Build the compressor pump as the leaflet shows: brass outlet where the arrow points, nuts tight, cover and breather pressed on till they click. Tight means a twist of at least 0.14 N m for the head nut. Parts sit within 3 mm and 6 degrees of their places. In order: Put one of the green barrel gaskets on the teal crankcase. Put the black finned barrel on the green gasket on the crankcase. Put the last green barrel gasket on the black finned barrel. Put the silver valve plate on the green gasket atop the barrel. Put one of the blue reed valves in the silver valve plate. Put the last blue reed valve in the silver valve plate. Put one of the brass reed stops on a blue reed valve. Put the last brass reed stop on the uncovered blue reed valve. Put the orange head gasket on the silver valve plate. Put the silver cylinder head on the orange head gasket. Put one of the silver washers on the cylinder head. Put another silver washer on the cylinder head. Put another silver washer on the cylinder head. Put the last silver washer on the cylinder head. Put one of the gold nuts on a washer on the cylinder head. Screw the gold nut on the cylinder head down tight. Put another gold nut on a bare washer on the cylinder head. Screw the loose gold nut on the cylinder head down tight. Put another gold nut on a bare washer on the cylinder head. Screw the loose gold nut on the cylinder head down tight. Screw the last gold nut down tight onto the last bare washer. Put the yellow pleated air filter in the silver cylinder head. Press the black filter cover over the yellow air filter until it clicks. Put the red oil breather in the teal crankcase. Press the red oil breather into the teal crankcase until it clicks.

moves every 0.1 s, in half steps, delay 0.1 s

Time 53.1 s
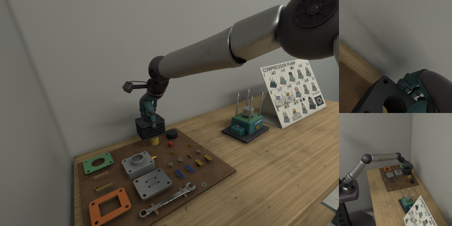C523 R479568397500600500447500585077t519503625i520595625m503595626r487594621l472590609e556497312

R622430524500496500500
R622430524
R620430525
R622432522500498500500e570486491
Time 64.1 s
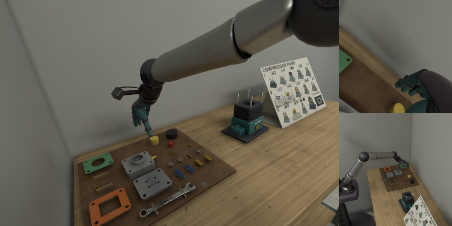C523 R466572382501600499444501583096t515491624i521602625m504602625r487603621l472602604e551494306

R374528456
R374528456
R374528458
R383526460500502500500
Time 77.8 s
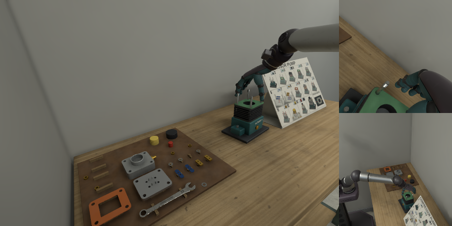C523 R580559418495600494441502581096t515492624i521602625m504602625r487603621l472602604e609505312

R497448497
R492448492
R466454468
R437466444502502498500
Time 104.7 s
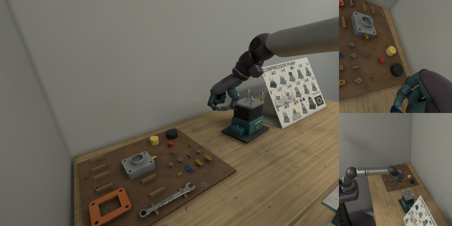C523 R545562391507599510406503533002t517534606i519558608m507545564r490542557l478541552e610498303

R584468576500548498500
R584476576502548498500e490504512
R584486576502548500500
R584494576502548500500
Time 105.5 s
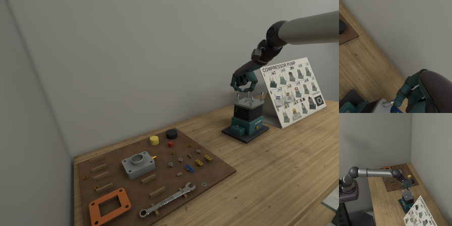C523 R573556416511599504437504578002t517534606i519558608m507545564r490542557l478541552e606499308

R512500510
R502498500500502500500
R500498498
hold
R500502498
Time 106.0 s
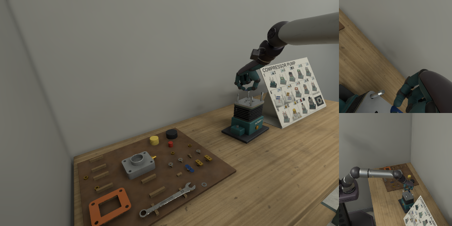C523 R578556420512599503444504583002t517534606i519558608m507545564r490542557l478541552e605500310

R500514498498500498500
R498532498495500497500
R498546498
R498550498
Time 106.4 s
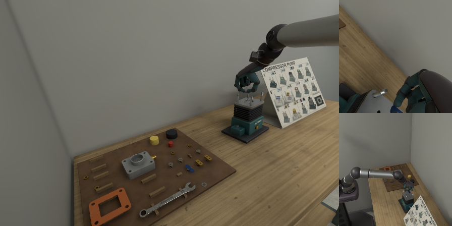C523 R577559420513599501444506583002t517534606i519558608m507545564r490542557l478541552e605501311

R499544496
R499534496
R501524496
R500516498
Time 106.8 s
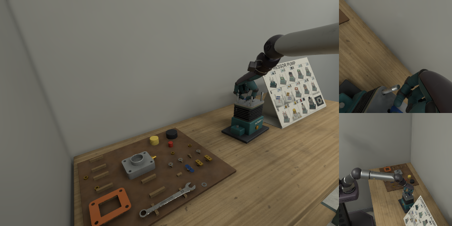C523 R577567420514599501444507583002t517534606i519558608m507545564r490542557l478541552e605502312

R502510498
hold
hold
hold
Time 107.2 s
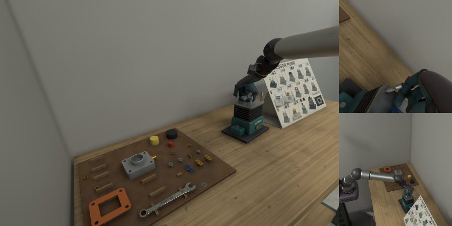C523 R577569420514599501444507583002t517534606i519558608m507545564r490542557l478541552e606503312

Rt500502499i500498500
Rt500500499i500499500
Rt500498500i500502500
Rt500497500i500503499
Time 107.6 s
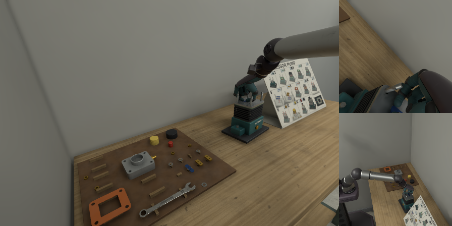C523 R577569420513599501444507583002t517533606i519557608m507545564r490542557l478541552e606503312

Ri500503500
Rt500499500
hold
Ri500501501
Ri499502501
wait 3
R500484498t500499500i500503500
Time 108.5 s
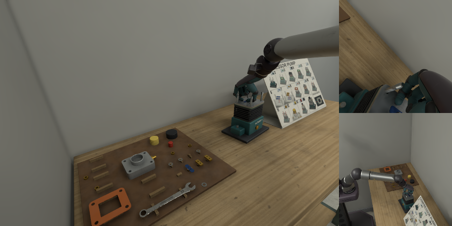C523 R577569420513599501444507583007t517531606i518561607m507545564r490542557l478541552e606503312

R500468498
R500454498t500499500i500503500m500500502r500500501l500499501
R499450496i500501500m500499505r500500502l500499504
R499452496m500499507r500498506
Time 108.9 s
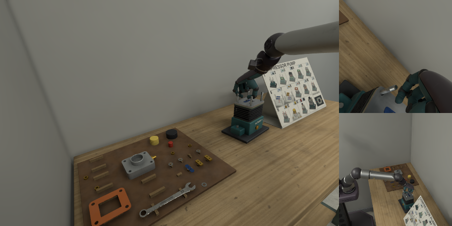C523 R577564420514599501444507583009t517530606i518564608m507544565r490542558l478541553e605502312

R497452497m500500506r500499505e500498498
R489452488500490502500m500500505l500500502e503498495
R476454477500480502500r500500502e508496492
R460472458498468502500r500500502l500500502
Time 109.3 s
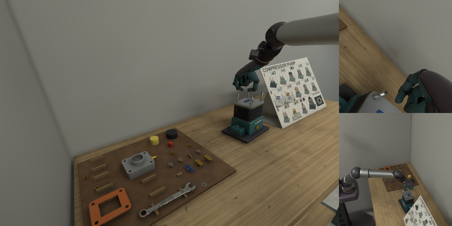C523 R576556419513599501442506581009t517530606i518564608m507544573r490541563l478540557e605501311

R445492445499460504500r500500502
R437514436499454504500r500500502
R434526433499452504500l501499501
R432532431497450505500
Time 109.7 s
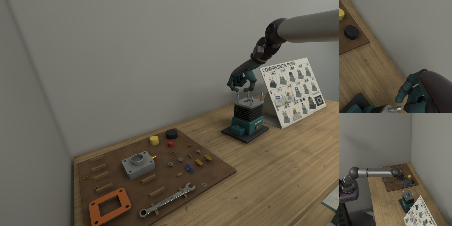C523 R567555410511599504425505565009t517530606i518564608m507543574r490540566l478540558e607500308

R432536431497452505500
R430538432497452505500
R431540429497452505500
R429540430497452505500
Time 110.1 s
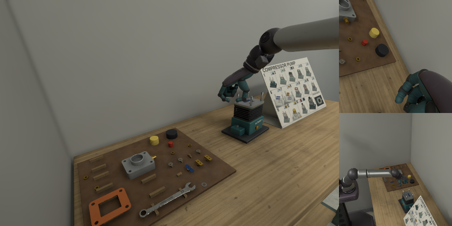C523 R555561399507600505409504541009t517530606i518564608m507543574r490540566l479539559e611501307

R431540429497452503500
R432540431497452503500e510528525
R430538432497452503500
R430540432495452503500
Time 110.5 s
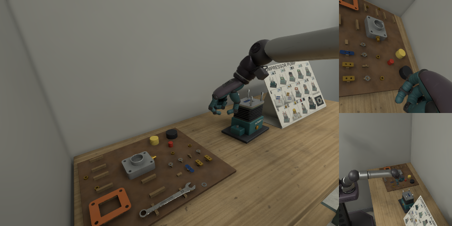C523 R542569387504600505401503510009t517530606i518564608m507543574r490540566l479539559e613505310

R430540432495452503500
R430540432495452503500
R430538432497452503500
R430540432496452501500
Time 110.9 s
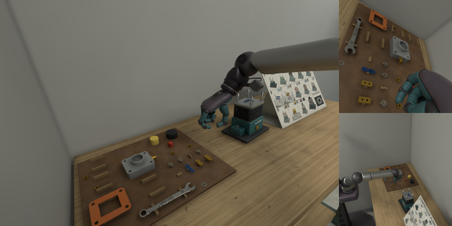C523 R531576377501600503401502485009t517530606i518564608m507543574r490540566l479539559e612509314

R432540431496452501500
R432540431496452501500
R437536436496454501500
R455524455496468501500
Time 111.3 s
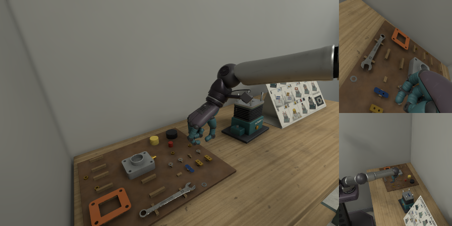C523 R519583365500600501409501458009t517530606i518564608m507543574r490540566l479539559e607513321

R476512477498484500500
hold
hold
hold
R491514488502500500500
